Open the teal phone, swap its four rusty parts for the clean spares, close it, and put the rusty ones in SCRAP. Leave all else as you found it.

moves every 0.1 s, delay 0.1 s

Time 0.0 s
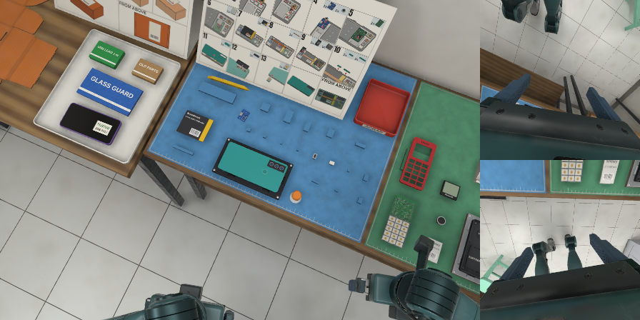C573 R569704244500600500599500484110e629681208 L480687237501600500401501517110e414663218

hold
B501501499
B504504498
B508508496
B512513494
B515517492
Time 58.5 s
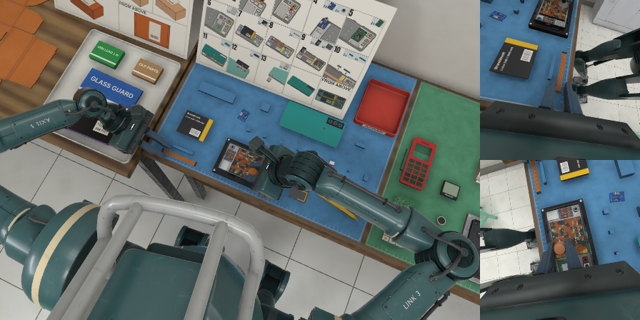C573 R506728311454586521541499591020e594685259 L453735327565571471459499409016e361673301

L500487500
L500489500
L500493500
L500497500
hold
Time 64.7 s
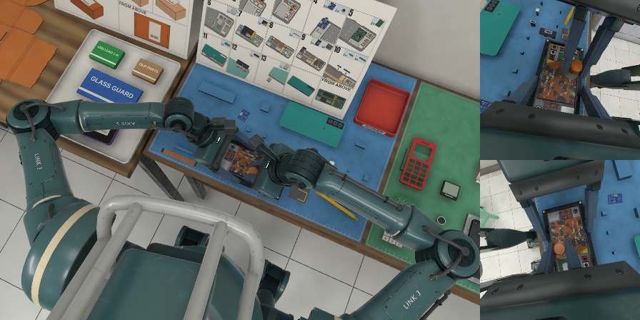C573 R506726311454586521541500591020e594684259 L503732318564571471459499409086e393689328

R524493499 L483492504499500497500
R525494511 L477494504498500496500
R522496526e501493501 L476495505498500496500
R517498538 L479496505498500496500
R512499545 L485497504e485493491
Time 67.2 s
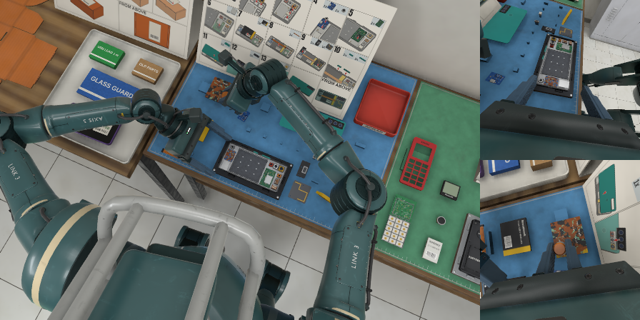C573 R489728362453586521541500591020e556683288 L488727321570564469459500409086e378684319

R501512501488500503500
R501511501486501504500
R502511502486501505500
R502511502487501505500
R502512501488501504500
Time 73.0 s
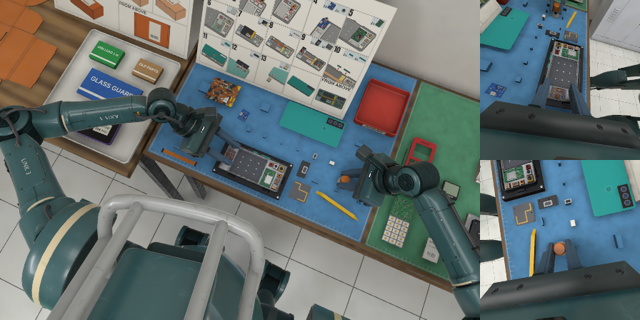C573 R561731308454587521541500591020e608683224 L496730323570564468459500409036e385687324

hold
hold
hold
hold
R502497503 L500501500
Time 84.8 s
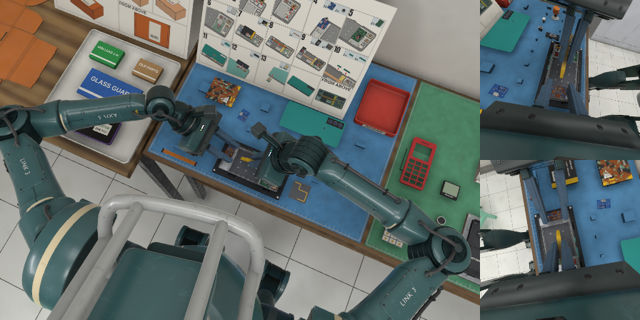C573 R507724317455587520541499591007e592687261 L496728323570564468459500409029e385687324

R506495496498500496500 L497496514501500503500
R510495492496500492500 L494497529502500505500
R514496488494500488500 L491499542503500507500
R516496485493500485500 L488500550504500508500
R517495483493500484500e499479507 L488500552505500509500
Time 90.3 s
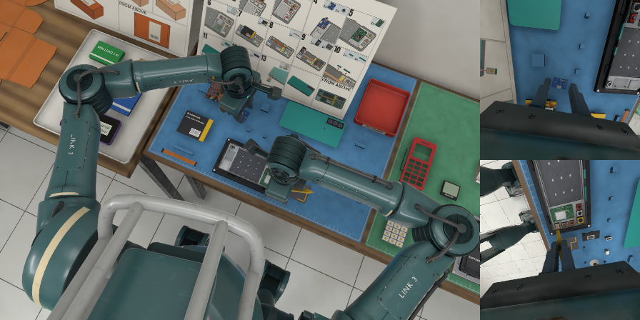C573 R526722300509600496540500592007e588671269 L503734352508599494446500416036e425674339

L500504500
L500504500
L500504500
L500504500
L500503500
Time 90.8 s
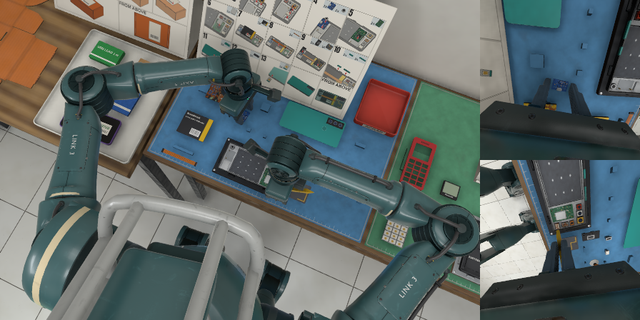C573 R526722300509600496540500592007e588671269 L503737352508599494446499416036e425676339

L500500500
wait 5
L500500500500500500491
hold
hold
hold
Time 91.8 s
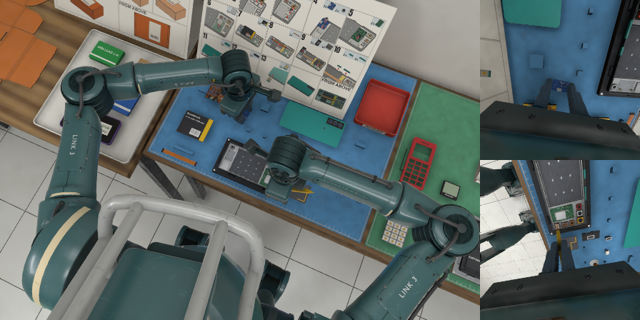C573 R526722300509600496540500592007e588671269 L503737352508599494446500416030e425676339

hold
L500500501500500500497
hold
L500493500
L500483499
L498480492500499500500
L495485483500497500500
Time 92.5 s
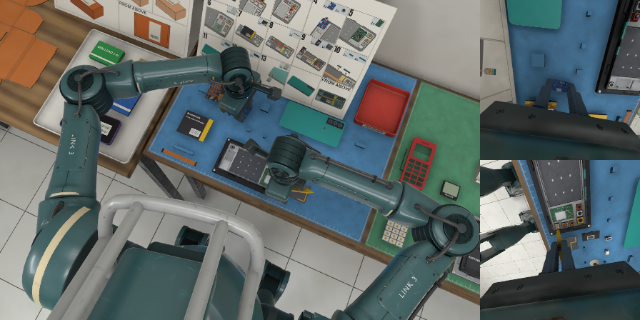C573 R526722300509600496540500592007e588671269 L503733352508599494446500416030e425674339

L491491473501496500500
L488497464501495500500
L487500461500494500500
L487501461500493500500
L489501467500494500500
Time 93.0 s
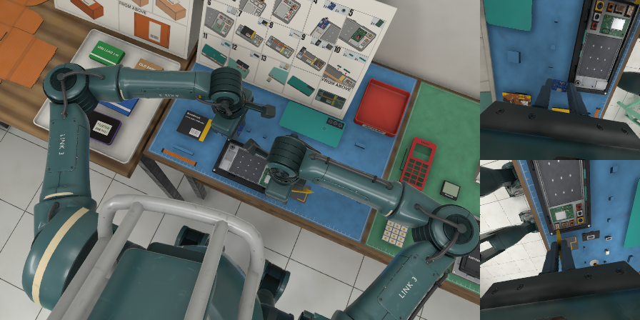C573 R526722300509600496540500592007e588671269 L498729336509599496453501412030e418672339

L491501474499496501500
L494504484499498501500
L498507493
L500506498
L500503499
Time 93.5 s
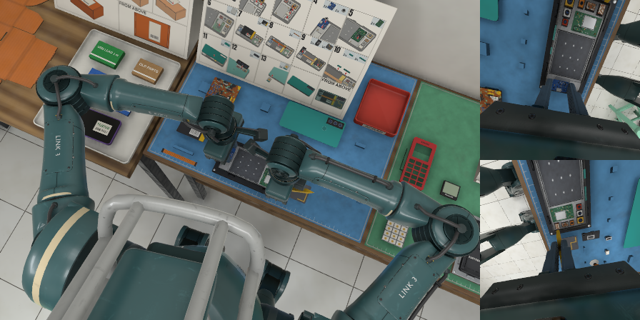C573 R526722300509600496540500592007e588671269 L494730324509600496459500409030e415673338

hold
hold
hold
R505499496501500502500 L500501499
R512499490502500505500 L501503499
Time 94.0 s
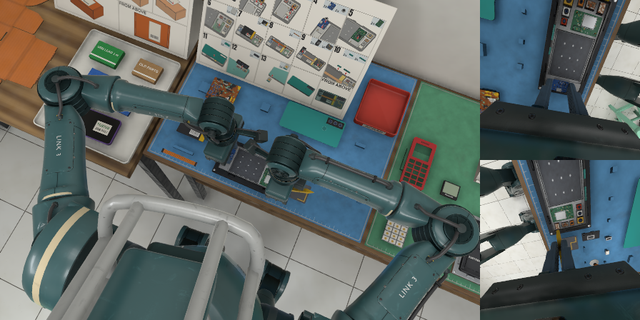C573 R526722300509600496540500592007e588671269 L494731324509600496459500409030e415674338

R522499481504500510500 L501503499500501500500
R531500474506500514500 L500503500
R535500469507501515500 L500502500
R535500469507501515500 L500502500
R532500472506500513500 L500502500
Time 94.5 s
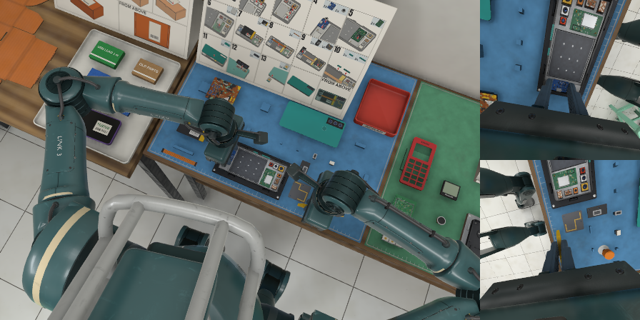C573 R541721287485599507541499591007e605674241 L494733324509600496458500409030e415675338

R527500477504500511500
R519500484503500508500
R512500490502500505500
R506500495
hold
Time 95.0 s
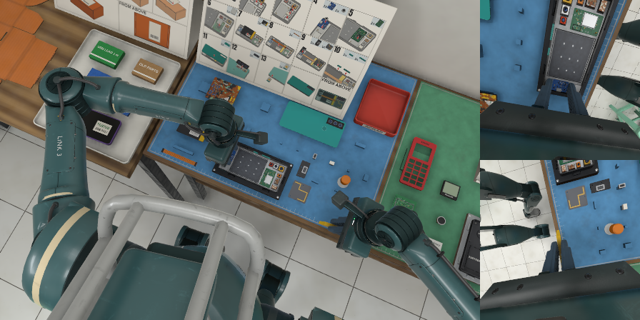C573 R551721278470594514541500591007e609673208 L494733324509600496458500409030e415675338

hold
hold
L500501500500500499504
hold
L500501500500500500500
hold
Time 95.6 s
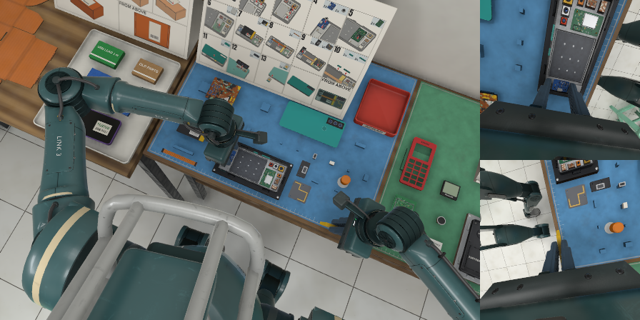C573 R552721278470594514541500591007e609673207 L494733324510599496459501409033e415675338

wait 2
L500500499
R500500500501500501500 L500499499
L500498499
R500500500500500500500 L500496500
R500500500 L500497500499500498500
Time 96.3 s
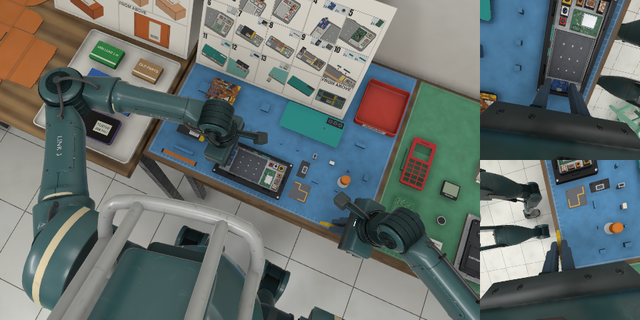C573 R552721278469594515541499591007e609673206 L494732323510599496458500409034e415675338

L501499500498500495500
L502499500496500491500
L503499499494500487500
L502499499493500486500
L502498499493500486500
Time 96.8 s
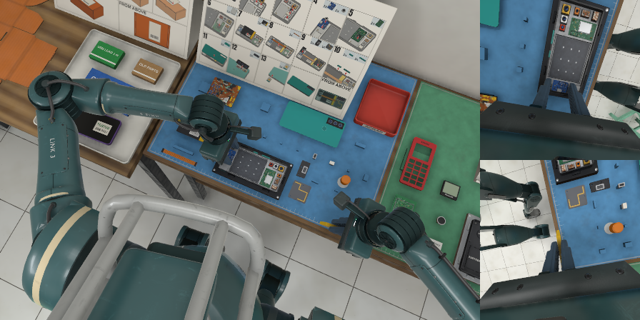C573 R552721278469594514541500591007e609673206 L495731323522597490459501409034e408677336

L502498499494500487500
L502499499495500489500
L502500499496500492500
L502499499497500494500e493499497
hold
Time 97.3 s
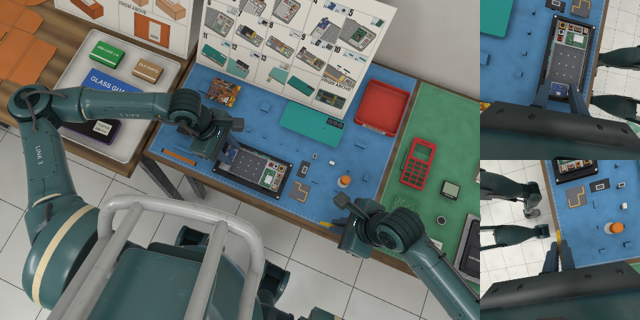C573 R552721278469594514541500591007e609673206 L496730323543588481459500409034e397681332

hold
hold
L500501500500500499476
L500502500
L500502500
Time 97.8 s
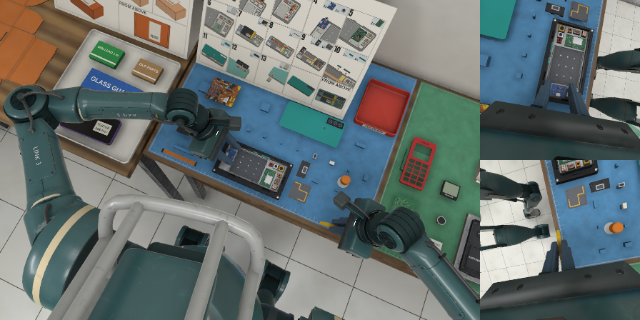C573 R552721278469594514541500591007e609673207 L496730323546587480459501409032e396681332

L500502500
L500503500
L500504500
L500504500
L500505500
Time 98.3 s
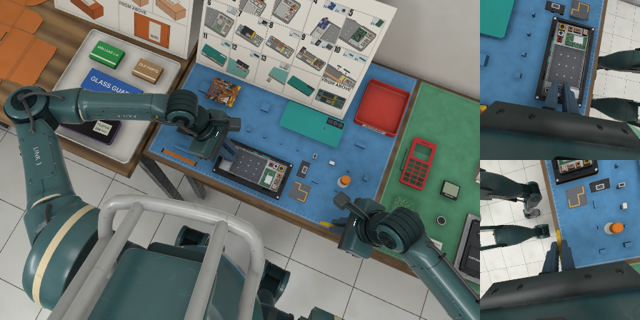C573 R552721278469594514541500591007e609673207 L496732323546586480459501409009e396681331

L500505500
L499506500
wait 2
L499503500
L499500500
L499497500
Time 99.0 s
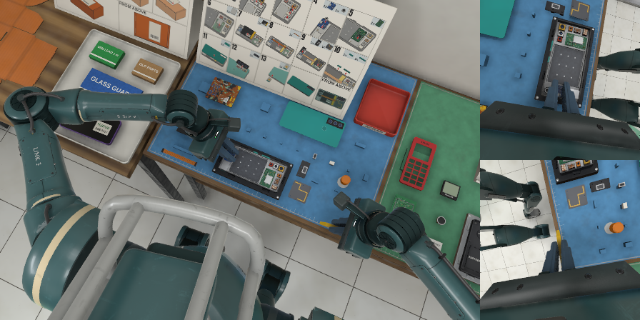C573 R552721278469594514541500591007e609673207 L496732323547586480459501409009e396681331

L500494500
L500495500
L500498500
hold
hold
R491499508498500496500 L502495499499500499505
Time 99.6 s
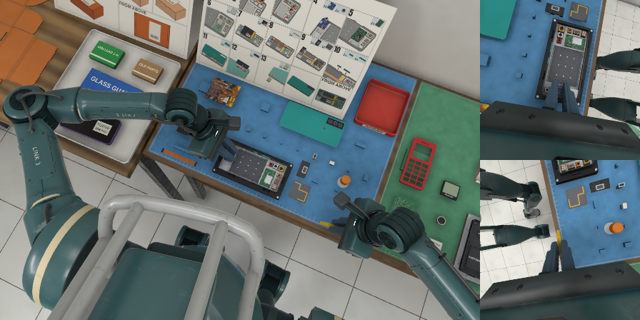C573 R552721278469594514541500591007e609673207 L496730323546586480459501409009e396681332

R480498517496500492500e501502553 L505491496498500497500
R471497526494500487500 L509494493497500493500
R465496531493500484500 L514498489495500490500
R463497532493500484500 L518500486494501487500
R464497530493500485500 L520499484493501485500
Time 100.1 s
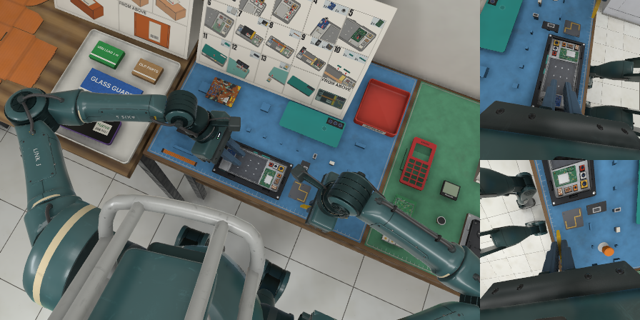C573 R538720290490599504541500591007e606674238 L501728319556579475459500409014e396682331

R470498525495499488500 L518498485494500486500
R477499519496499491500 L515500487495499488500
R486504511498500494500 L511506490496500491500
R494508504 L506511495497500495500
R499507501 L503511498499500498500
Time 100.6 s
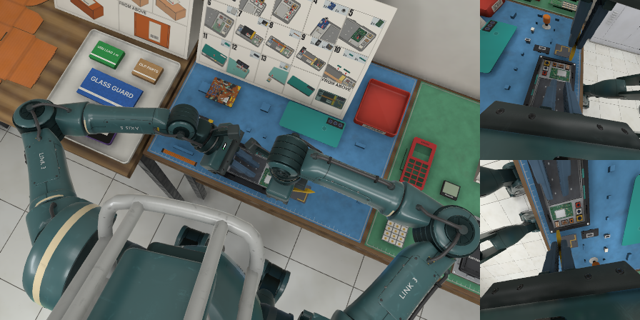C573 R526720300509600496541500591007e589671269 L509729312571562468459500409014e395690329

R500503500 L501510500
L500506500
hold
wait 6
R501501501499500500500
R501503500498500500500
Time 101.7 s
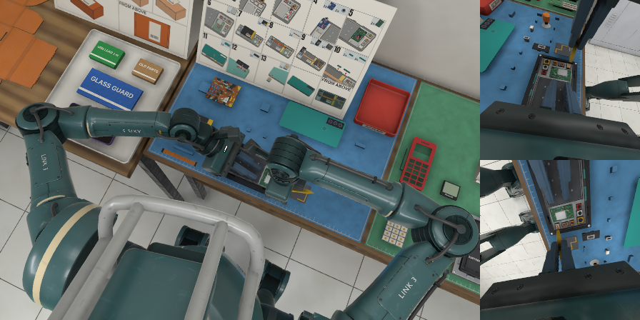C573 R526722300509600497541500591007e589672269 L510732312572561468459501409014e395693328

R500504500
R500504500
R500503500
R499502501
R498502501
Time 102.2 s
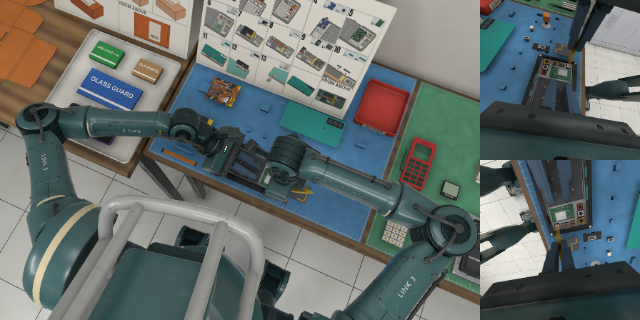C573 R526723300509599495541501591007e588673269 L510732312572561468459501409014e395693328

R498502501
R499503501502500503500
R500503500503500506500
R500503500504500508500
R500502500503500508500
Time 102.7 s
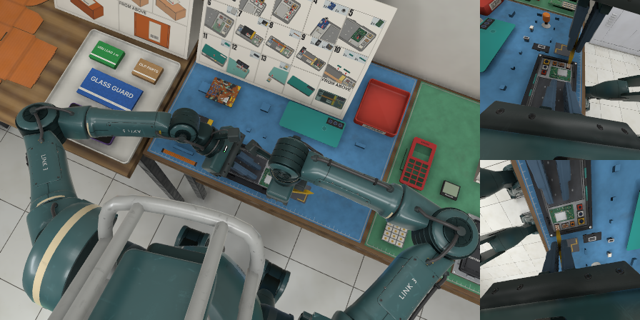C573 R526724300505600497541501591007e590673267 L510732312572561468459501409014e395693328

R500502500503500507500
R501502500504500507500
R500501501504500508500
R499500501503500507500
R499499501503500507500
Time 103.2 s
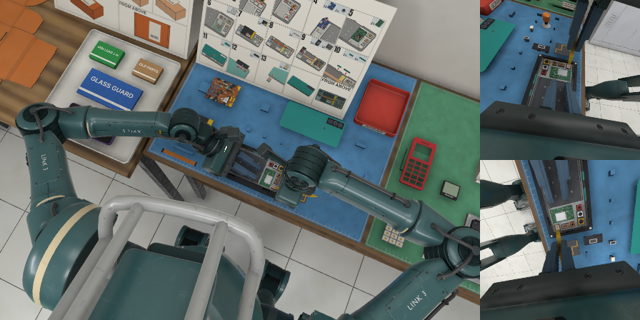C573 R527724300493600503541500591007e596677260 L510732312572561468459501409014e395693328

R499500501503500508500
R499501500504500508500e509503484
R499501500505500509500
R500502501505499510500
R500502500504499510500
